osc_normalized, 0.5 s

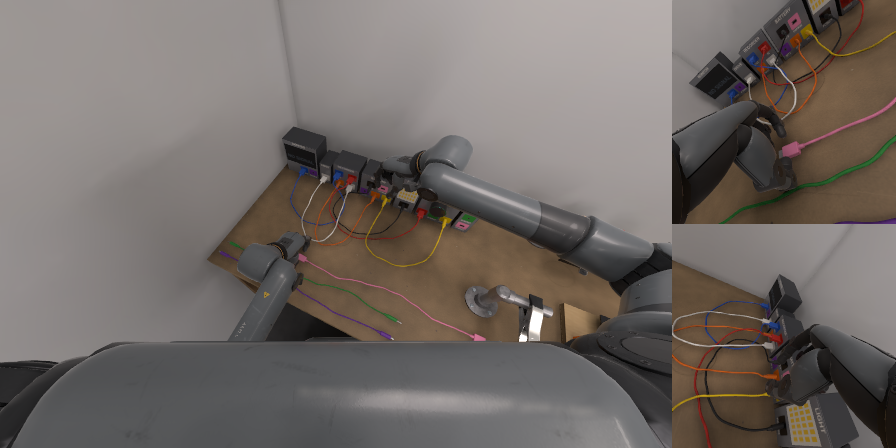R 561 -151 979, 3 6 -100, 83 56 5, 12, tips 25 24 124, 26 72 125, 6 35 76, -12 33 68. L 406 114 836, 3 -3 -100, -94 33 -4, 17, tips 17 -23 108, 26 -70 109, 6 -44 75, -13 -40 67. Base. Head 0 58. Camera 119 0 1487, 53 0 -85, 0 -100 0

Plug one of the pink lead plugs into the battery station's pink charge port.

[0.000, 0.000, 0.000, 0.000, 0.000, 0.000, 0.74, 0.000, 0.000, 0.000, 0.000, 0.000, 0.000, 0.000, 0.000, 0.000, 0.000, 0.000, 0.000, 0.034, 0.022, -0.065, -0.001, 0.001, 0.015, 0.65, 0.000, 0.000, 0.000, 0.000, 0.000, 0.000, 0.000, 0.000, 0.000, 0.000, 0.000, 0.000, 0.000, 0.000, 0.000, 0.000, 0.000]
